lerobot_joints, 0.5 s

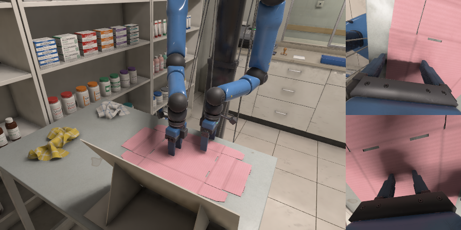R joints -31 18 68 0 -87 -58, 476 26 835, 0 0 -100, -100 1 0, 47. L joints -17 -11 104 -1 -92 -71, 361 130 842, 4 0 -100, 100 2 4, 94. Torso joints 781. Base. Camera 1151 373 1439, -76 -41 -50, -50 87 4
{"right_j1.pos": -31.3, "right_j2.pos": 18.5, "right_j3.pos": 68.2, "right_j4.pos": 0.0, "right_j5.pos": -86.6, "right_j6.pos": -58.3, "right_grip.pos": 50, "left_j1.pos": -17.3, "left_j2.pos": -10.8, "left_j3.pos": 104.4, "left_j4.pos": -0.6, "left_j5.pos": -91.8, "left_j6.pos": -71.5, "left_grip.pos": 100, "t1.pos": 780.8, "forward.pos": 0.0, "left.pos": 0.0, "turn_left.pos": 0.0}

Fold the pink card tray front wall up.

{"right_j1.pos": -31.4, "right_j2.pos": 18.7, "right_j3.pos": 65.8, "right_j4.pos": -0.1, "right_j5.pos": -84.4, "right_j6.pos": -58.2, "right_grip.pos": 50, "left_j1.pos": -16.9, "left_j2.pos": -10.5, "left_j3.pos": 102.6, "left_j4.pos": -0.4, "left_j5.pos": -90.3, "left_j6.pos": -71.8, "left_grip.pos": 100, "t1.pos": 779.8, "forward.pos": 0.0, "left.pos": 0.1, "turn_left.pos": 0.0}
